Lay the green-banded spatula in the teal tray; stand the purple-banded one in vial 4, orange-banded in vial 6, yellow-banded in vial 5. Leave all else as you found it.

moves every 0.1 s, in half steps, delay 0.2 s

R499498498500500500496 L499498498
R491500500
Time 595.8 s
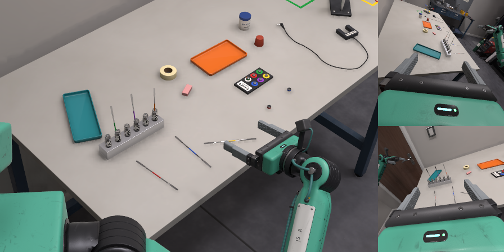C546 R545764502430517570572511569110e558809393 L377765533590527534539483410110e285797446

R479504503501500497489
R461510510500500496500
R437518517501502493487
R420526523503502492500
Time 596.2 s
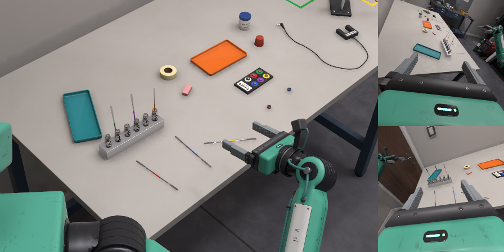C546 R542765503431518570572510569095e558809393 L377765533590527534539483410110e285797446

R411528528500502491486
R405528528500502491500
R405530528502502490487
R407530528502502490500
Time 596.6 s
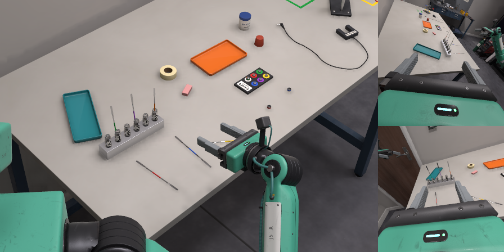C546 R524771509433522571573505568068e557811393 L377765533590527534539483410110e285797446

R407528528501502488487
R407530528501502488500
R407530528500502491488
R411528528500502491500
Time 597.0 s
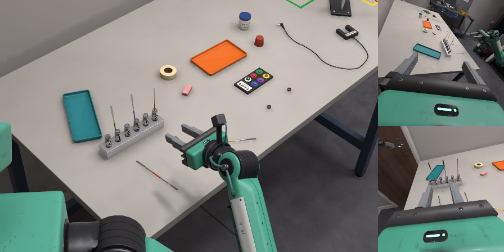C546 R501779517436527572575498567041e560807399 L377765533590527534539483410110e285797446

R418526524502502490497
R435520518501502493500
R457512512
R478506506501500497500
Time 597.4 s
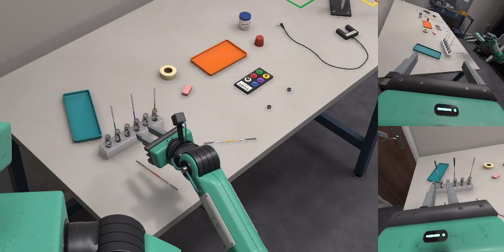C546 R484784523439530573575493566026e562806408 L377765533590527534539483410110e285797446

hold
hold
hold
hold
hold
